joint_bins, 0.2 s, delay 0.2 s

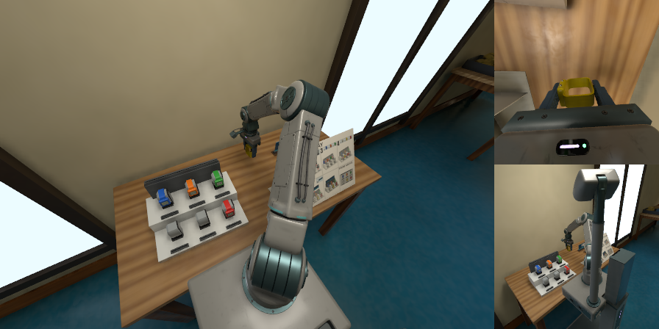R joints 46 50 35 89 -34 51 -95, 589 -223 132, 1 0 -100, 99 11 0, 60. Torso joints 597. Base. Camera -7 112 787, 59 -32 -74, -47 -88 0

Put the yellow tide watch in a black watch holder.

128 104 136 148 139 130 139 114 128 128 128 128
